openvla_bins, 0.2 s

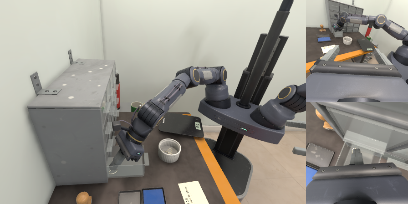R -137 223 548, -58 81 11, -52 -47 72, 0. L 427 103 475, -88 -11 46, 44 -53 72, 110. Camera 1256, 8 -86 -50

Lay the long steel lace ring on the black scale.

132 128 131 128 129 129 0 128 128 128 128 128 128 255
